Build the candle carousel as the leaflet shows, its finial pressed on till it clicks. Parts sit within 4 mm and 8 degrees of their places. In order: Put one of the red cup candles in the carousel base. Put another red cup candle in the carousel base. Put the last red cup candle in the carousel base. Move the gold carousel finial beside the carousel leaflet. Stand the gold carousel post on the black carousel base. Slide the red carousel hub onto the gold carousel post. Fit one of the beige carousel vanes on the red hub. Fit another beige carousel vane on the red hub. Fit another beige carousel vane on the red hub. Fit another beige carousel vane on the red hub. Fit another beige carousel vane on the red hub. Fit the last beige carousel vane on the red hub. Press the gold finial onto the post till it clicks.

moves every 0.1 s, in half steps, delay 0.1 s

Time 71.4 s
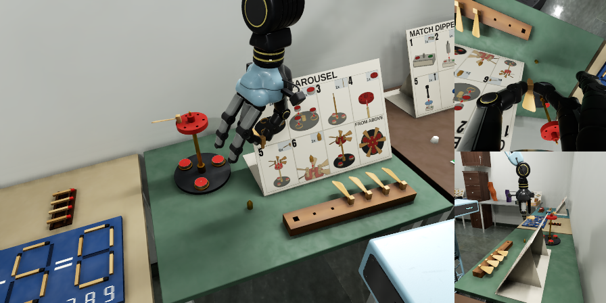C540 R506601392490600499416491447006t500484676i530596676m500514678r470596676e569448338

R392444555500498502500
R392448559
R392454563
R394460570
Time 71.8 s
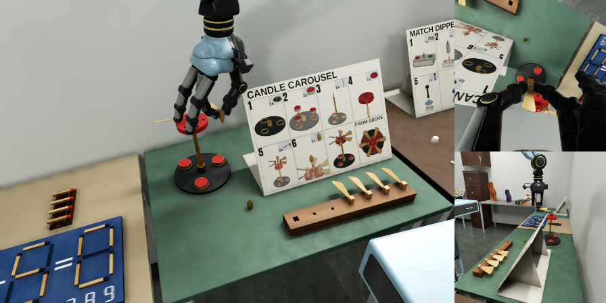C540 R483590405490599499416491446006t500484676i530595676m500514678r470596676e560454344

R401474578
R411494583
R433522576
R458548562
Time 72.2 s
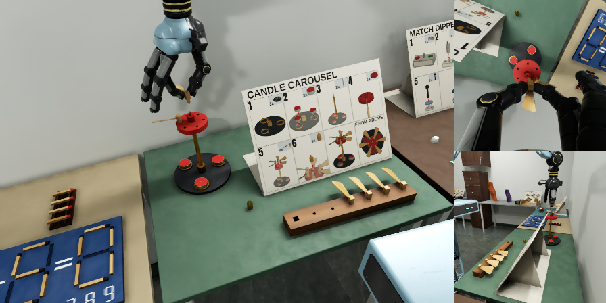C540 R464588422490600498416491446006t500484676i530595676m500514678r470596676e548467356

R482554539
R495548518e481524515
R500530504
hold
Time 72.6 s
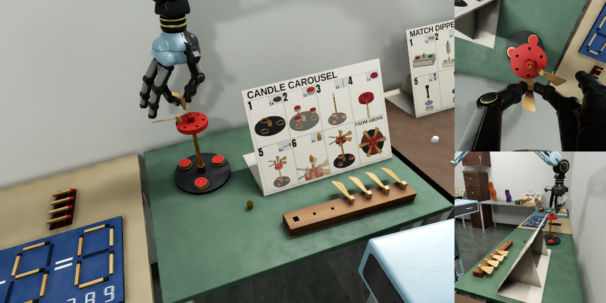C540 R461597427490599498416491446006t500484676i530595676m500514678r470596676e544473361

hold
hold
hold
R502502500
R504508502
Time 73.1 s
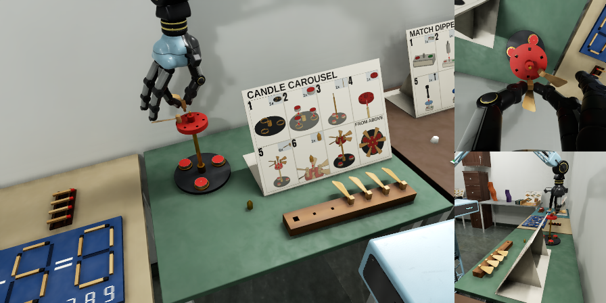C540 R461598427489599499416491446006t500484676i530595676m500514678r470596676e544473361

R502510502
R500510500
R500508498
R502510498
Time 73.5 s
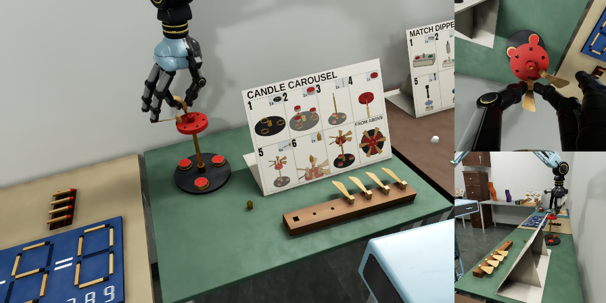C540 R462600428490599499416491446006t500484676i530595676m500514678r470596676e543474361

R502510500
R500510500
R500510500
R500510500500498502500
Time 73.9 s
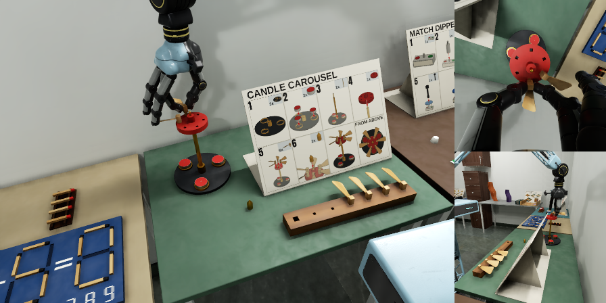C540 R462602428490599499416491446006t500484676i530595676m500514678r470596676e543475362

R502510500
R502510500498498502500
R500508500
R500504500500500502500
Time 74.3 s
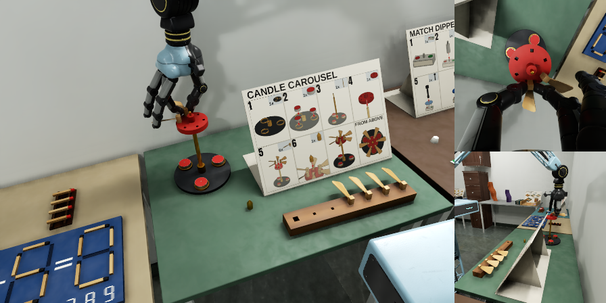C540 R462604427488599498417489445006t500484676i530595676m500514678r470596676e543476363

hold
hold
hold
hold
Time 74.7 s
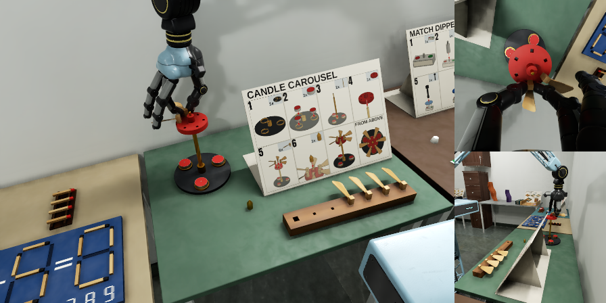C540 R462605427488599498417489445006t500484676i530595676m500514678r470596676e544476363

hold
Rt500506498m500490496r500499500
R500498500t500501499m500498499r500499500
Rt500499500m500501500r500501500
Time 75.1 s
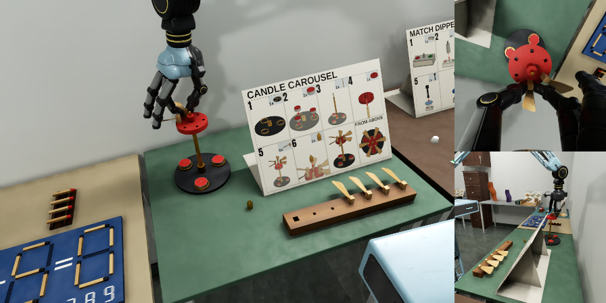C540 R462605427488599498417489445007t500484676i530595676m500514678r470595676e544476363

Rr500501500
Rt500499500
Rt500499500m500501500
Rt500497500m500503500
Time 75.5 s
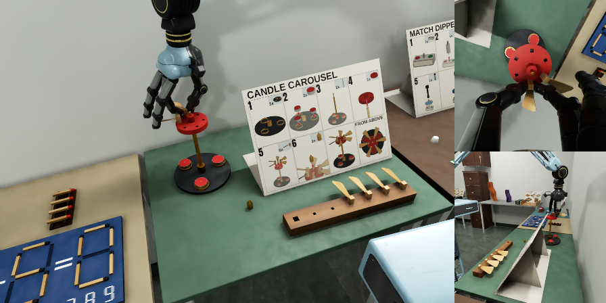C540 R462604427488599498417489445010t500482676i530595676m500516678r470596676e544476363

R502492500t500497500
R502482500t500500499i500504498m500499500r500503498
R506466496t500498500i500515492m500502500r500516491
R513452491t500497500i500520488m500503500r500520488
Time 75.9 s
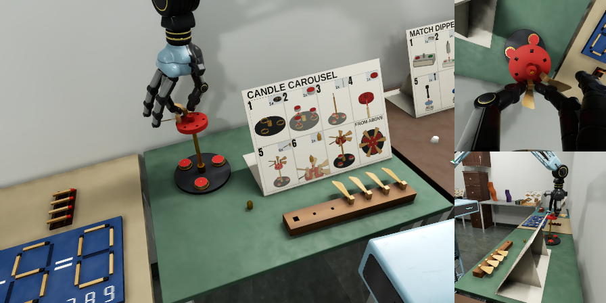C540 R462603427488599498417489445015t500480676i530596676m500518678r470596676e544475363

R538454476i500519488r500519488
R569468458i500516489r500515489
R594486444498502498500r500510492
R606504436498506498500i500506495
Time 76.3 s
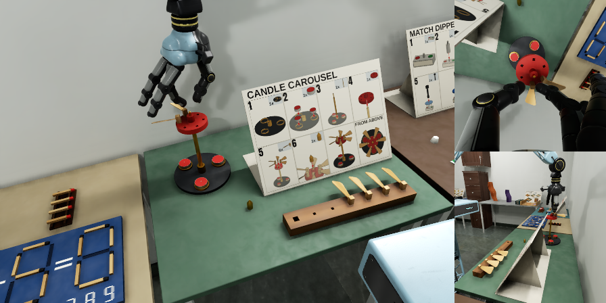C540 R472594421487599499417489445020t500477676i530620661m500521678r470620661e555462355

R610522437498510498500i500502498r500503497
R612532441498514496500i500502498
R612538443498516494500
R610544445498516496500
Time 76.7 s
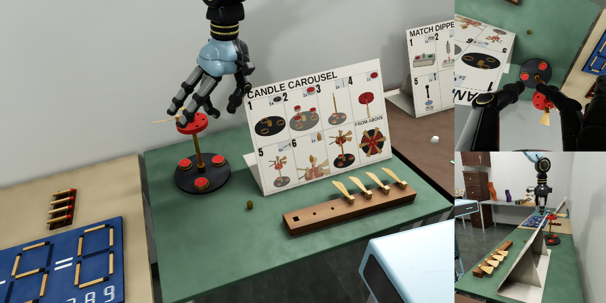C540 R496599407489599499413490452020t500477676i530624658m500521678r470624657e566453346

R609548447498514496500e526478476
R609550449498514496500
R607554451498516496500
R607558455498516496500
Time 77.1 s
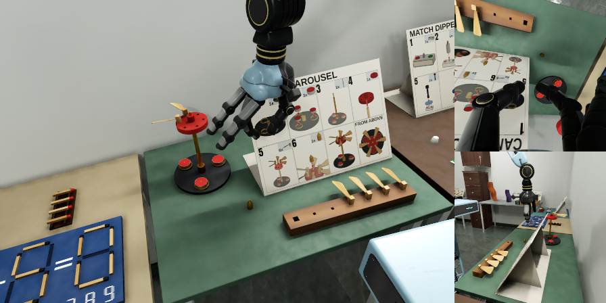C540 R520610395491600500408491463020t500477676i530624657m500521678r470624657e572449342

R607560457498514496500
R605562456498514496500
R603566458498510496500
R603568460498504498500
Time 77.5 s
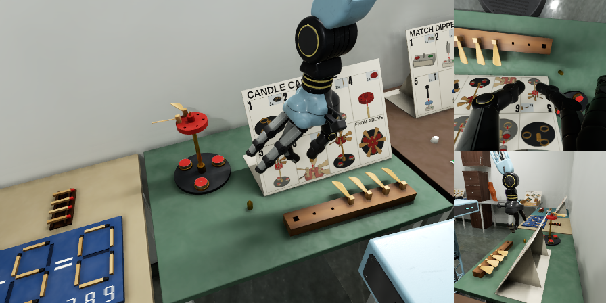C540 R543623385493600500404493473020t500477676i530625657m500521678r470624657e576450347

R596566466
R588562469
R566550476
R541534486
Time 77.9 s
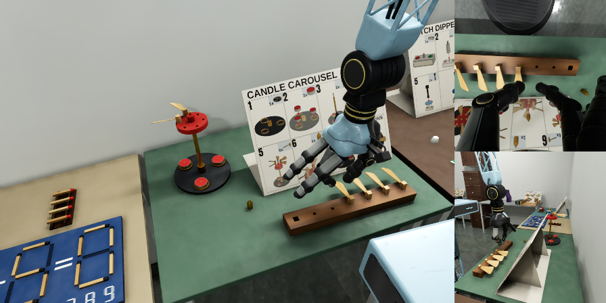C540 R561636379493600499404493474020t500477676i530625657m500521678r470624657e582455357

R520518493
hold
R502500500500502500500
hold
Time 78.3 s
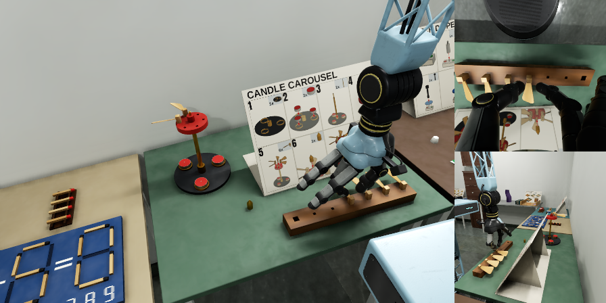C540 R566641377494600499404494474020t500477676i530625657m500521678r470624657e584458362

hold
R498502500
R498508500
R500514500
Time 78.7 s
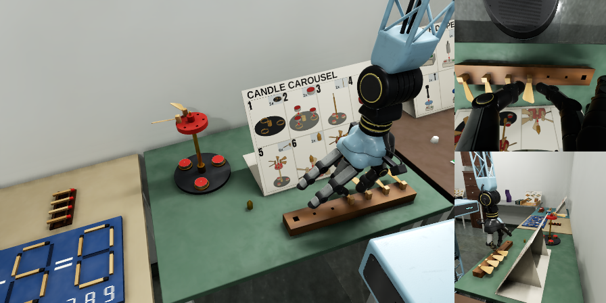C540 R566641377493600499403493475020t500477676i530625657m500521678r470624657e584458362

R500520498
R500522498t500502500m500497500
R500522500t500505500m500494500
R502518500
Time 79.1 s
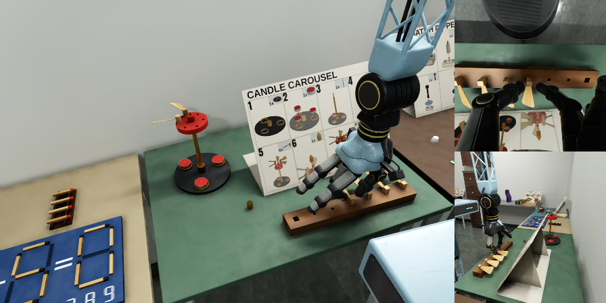C540 R566645376493600499403493475020t500477676i530625657m500521678r470624657e582461366

R502512500t500505500m500494500
R500506502t500505500m500494500
Rt500505500m500494500
Rt500503499i500499501m500494498r500499501
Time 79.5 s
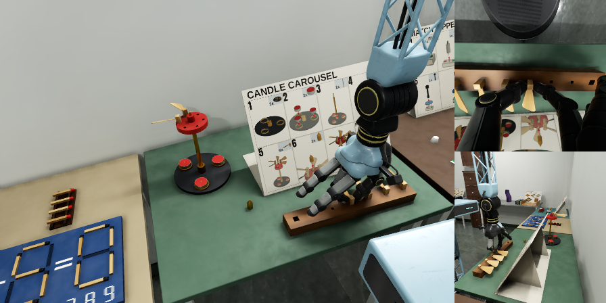C540 R567648377494600499403494475008t500483676i530625657m500514679r470624657e581464369

Rt500506497i500494505m500489495r500494505
Rt500509496i500493506m500484492r500493506
R500498500t500509496i500493506m500485493r500492506
R500488500t500511496i500492506m500484493r500492506
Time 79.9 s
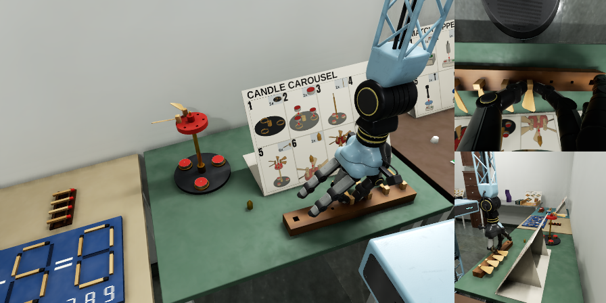C540 R567648377494600499403494475007t500483676i530619661m500513678r470619662e581464369

R498474500i500492506r500492506
R486454501i500492506r500492505
R470440504i500492505r500492505
R439430510t500510496i500492505r500492505
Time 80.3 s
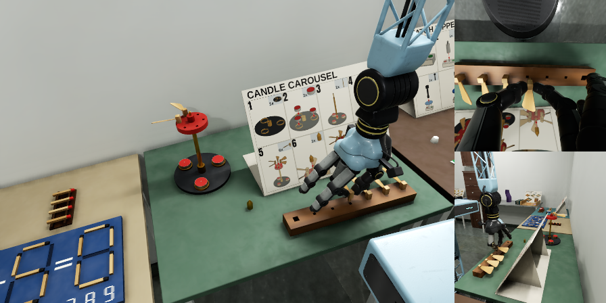C540 R563639377493600499403493475006t500483676i530610669m500513678r470608669e582456359

R413428515r500492505e461458417
R399430518i500493504r500492505e453466421
R393432519500504498500r500492504e460476433
R392434521500514498500e463482446
